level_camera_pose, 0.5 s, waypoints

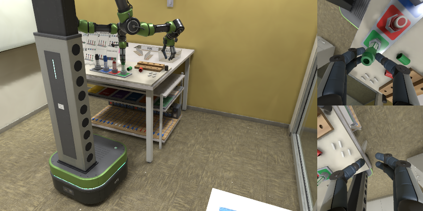R 78 500 1768, 0 100 0, 75 0 -67, 24, tips 0 -21 145, 12 20 147, -12 20 147. L -260 554 1855, 2 97 -25, -7 25 97, 22, tips 0 19 145, 12 -19 146, -12 -20 147. Base. Camera 1437, 1 45 89, 100 -2 0
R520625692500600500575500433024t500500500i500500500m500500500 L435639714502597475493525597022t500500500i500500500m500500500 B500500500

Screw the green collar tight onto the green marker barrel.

Ri500500499 L436639714480597487580524554007t500490497i500509497m500508497
